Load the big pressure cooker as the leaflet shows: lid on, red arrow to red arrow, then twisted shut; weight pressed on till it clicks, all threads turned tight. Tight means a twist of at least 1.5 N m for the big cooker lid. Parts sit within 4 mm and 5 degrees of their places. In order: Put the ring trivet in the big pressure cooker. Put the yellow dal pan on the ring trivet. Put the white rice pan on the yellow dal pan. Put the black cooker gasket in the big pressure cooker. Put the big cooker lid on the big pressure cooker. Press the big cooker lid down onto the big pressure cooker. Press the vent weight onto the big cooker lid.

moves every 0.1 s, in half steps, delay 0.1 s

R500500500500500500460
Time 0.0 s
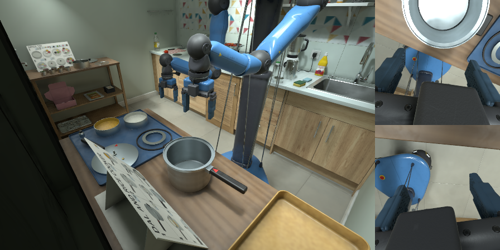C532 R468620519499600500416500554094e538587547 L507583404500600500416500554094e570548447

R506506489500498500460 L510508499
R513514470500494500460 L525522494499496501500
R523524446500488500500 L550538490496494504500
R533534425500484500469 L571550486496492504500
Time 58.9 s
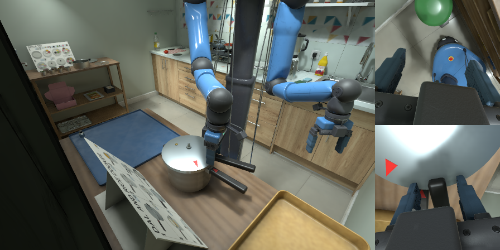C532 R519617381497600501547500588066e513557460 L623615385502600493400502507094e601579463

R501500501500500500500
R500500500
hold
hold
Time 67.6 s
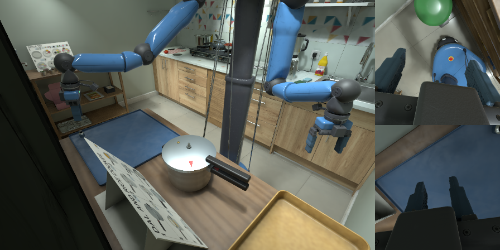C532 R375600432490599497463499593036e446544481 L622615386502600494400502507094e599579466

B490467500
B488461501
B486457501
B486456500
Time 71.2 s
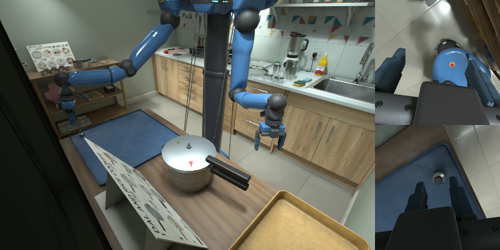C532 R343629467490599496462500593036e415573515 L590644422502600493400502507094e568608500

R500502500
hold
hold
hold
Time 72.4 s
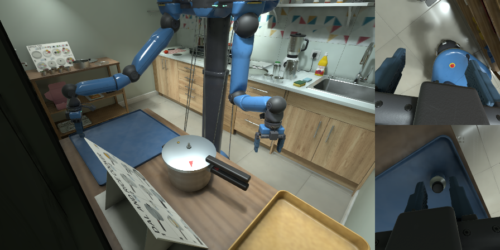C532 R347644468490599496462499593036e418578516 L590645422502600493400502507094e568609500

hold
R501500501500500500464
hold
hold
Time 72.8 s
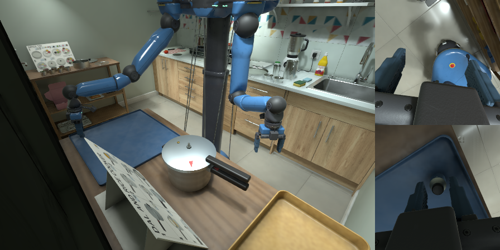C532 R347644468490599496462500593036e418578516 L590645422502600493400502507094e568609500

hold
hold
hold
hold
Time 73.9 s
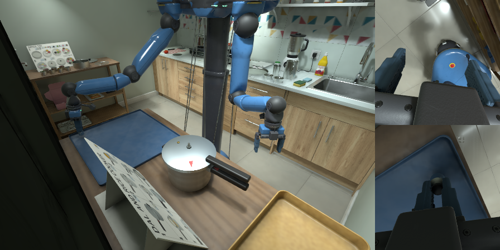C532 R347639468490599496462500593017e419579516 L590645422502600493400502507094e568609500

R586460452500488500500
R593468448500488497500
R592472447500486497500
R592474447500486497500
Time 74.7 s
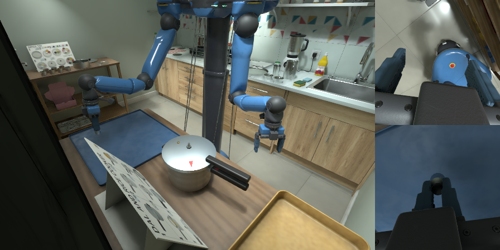C532 R387624445491599494444500583017e440589509 L590645422502600493400502507094e568609500

R592476447500484497500
R591476448500484500500
R591476448500484500500
R593476448500484500500
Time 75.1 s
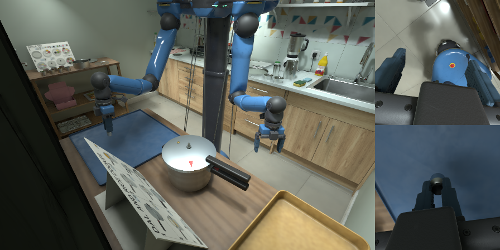C532 R408619434493600494434500575017e448588503 L590645422502600493400502507094e568609500

R593476448500484500500
R592476450500484500500
R593476451499484499500
R593478451499484499500
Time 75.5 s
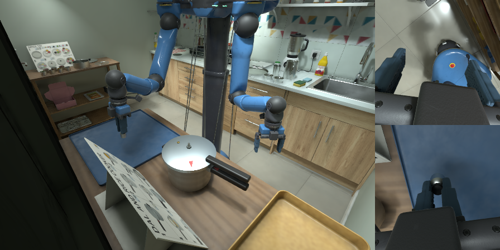C532 R426614424493600493426500568017e454586498 L590645422502600493400502507094e568609500

R593476451500484500500
R593476454500482500500
R596474457500482500500
R597472459500484500500
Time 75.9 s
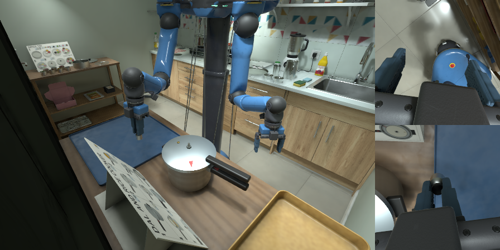C532 R449609412494600492417500556017e465579489 L590645422502600493400502507094e568609500

R597472461499484499500
R597474461499484499500
R598476463500484500500
R600478464499482501500
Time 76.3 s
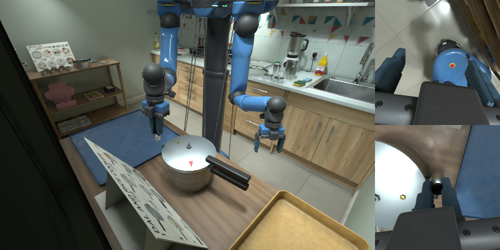C532 R471603403495600492411500546017e475572482 L590645422502600493400502507094e568609500

R598484466497482500500
R597488467499484499500
R578492473500488500500
R555496480500492500500
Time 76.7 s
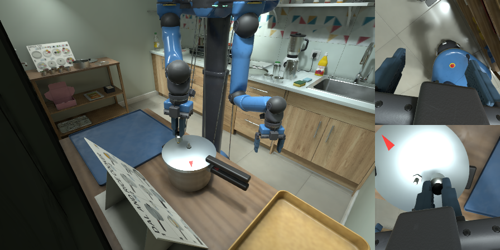C532 R493600395496599491406499534016e486562477 L590645422502600493400502507094e568609500

R527500492499496499500
R507500499499498499500
hold
hold
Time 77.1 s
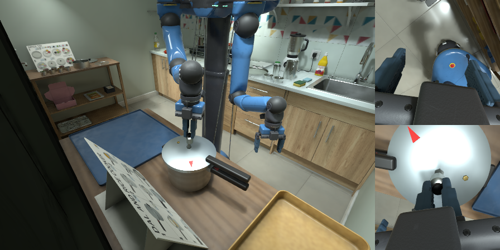C532 R498601394497599490405500531017e487560476 L590645422502600493400502507094e568609500

hold
hold
R499496499
R496496496
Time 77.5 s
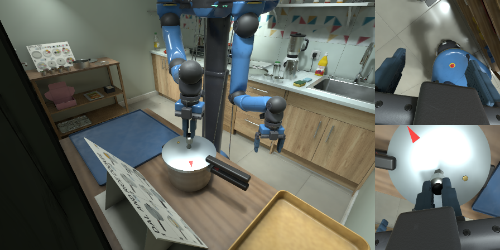C532 R498600394497599490405500531017e487560476 L590645422502600493400502507094e568609500

R496504498
R497512500
R500518500
R501516501
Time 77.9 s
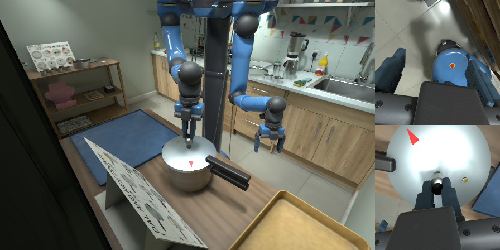C532 R497602393497599490405500531017e487560476 L590645422502600493400502507094e568609500

R501510501
hold
hold
hold
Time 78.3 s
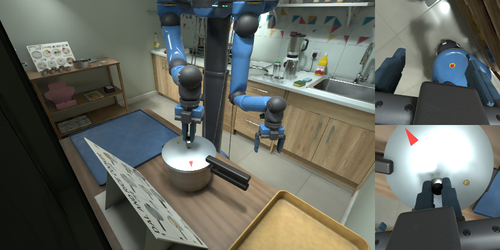C532 R497604393497599490405500531017e487561476 L590645422502600493400502507094e568609500

R500508500
R500516500
R501520501
R500528503
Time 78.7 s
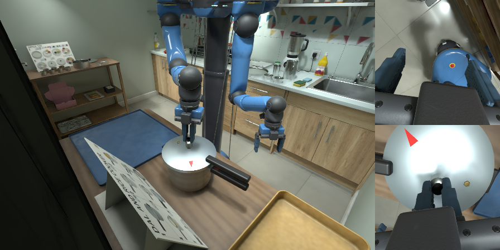C532 R497605393496599490405500531017e487561476 L590645422502600493400502507094e568609500

R499528501
R500522500
R500514500
R500504500
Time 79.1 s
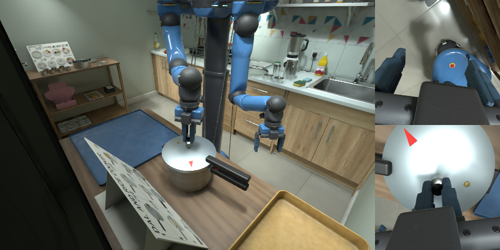C532 R497606393496599489405500531017e487561477 L590645423502600493400502507094e568609500

R500496500 L500500497
R500490500
R500488500
hold
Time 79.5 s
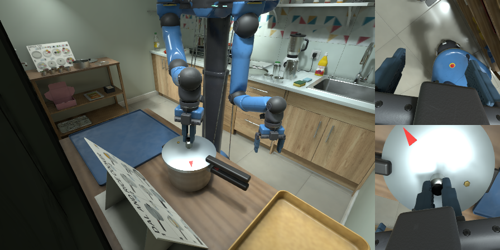C532 R497606393497600491405500531017e487561477 L590645422502600493400502507094e568609500

hold
R501492499
R501494499499500501523
hold
hold
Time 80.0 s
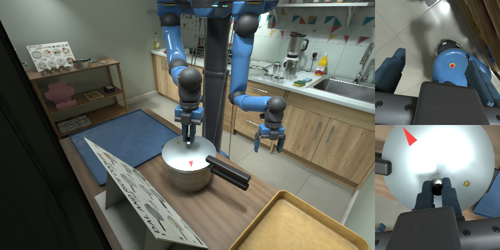C532 R497606393496600491405499531017e487561476 L590645422502600493400502507094e568609500

hold
hold
hold
R498500504
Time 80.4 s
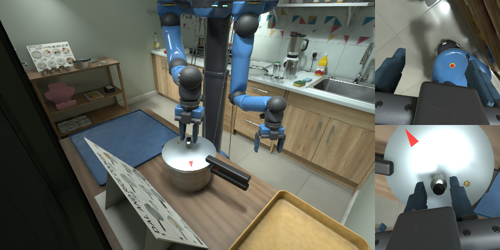C532 R497605393496599490405499531040e487561476 L590645422502600493400502507094e568609500

R495484510499502499500
R486470518499504499500
R460476533499506499500
R432492547499508499500
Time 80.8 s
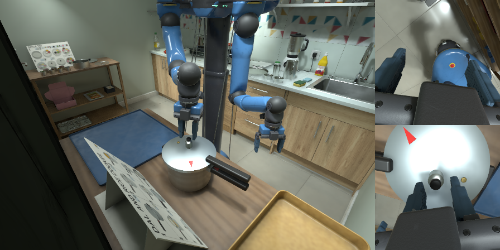C532 R495600396497599489406501533040e485566479 L590645422502600493400502507094e568609500

R418516552499508499500
R414534551500506500500
R415546546500506500500
R418548544500506500500
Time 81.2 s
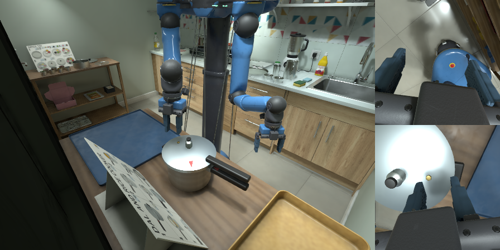C532 R477605407497599488408502538040e475579488 L590645422502600493400502507094e568609500

R418548544500506500500
R418548544499506501500
R418548544499506501500
R418546544500506500500
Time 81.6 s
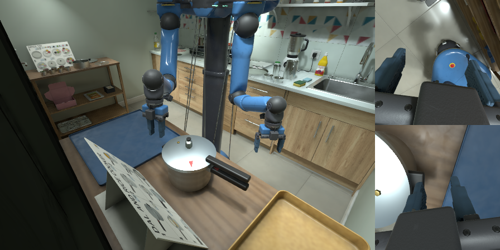C532 R459616416496599487409502542040e468589498 L590645422502600493400502507094e568609500

R420546542500506500500
R423544540500506500500
R437536532
R456526523499502501500
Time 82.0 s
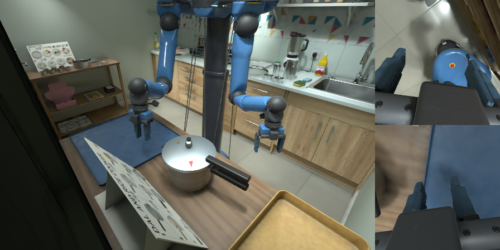C532 R442625425496599487411503546040e461594506 L590645422502600493400502507094e568609500

R479512513
R496502504
hold
hold
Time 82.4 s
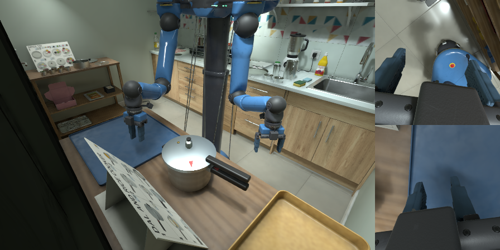C532 R438628427496599486412503547040e461595508 L590645422502600493400502507094e568609500

R500500500
hold
hold
hold
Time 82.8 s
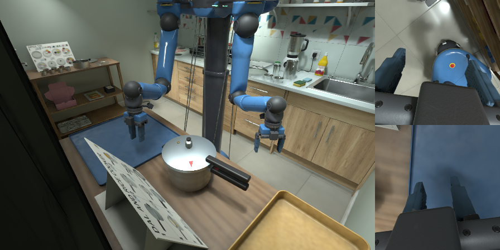C532 R438628427496599487412503547040e461595508 L590645422502600493400502507094e568609500

hold
hold
hold
hold
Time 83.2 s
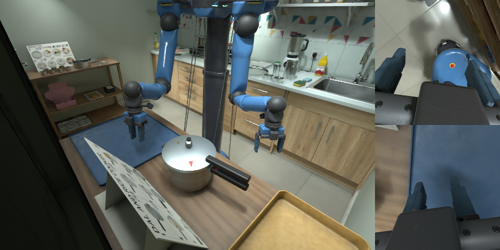C532 R438628427496599487412503547040e461595508 L590645422502600493400502507094e568609500

done
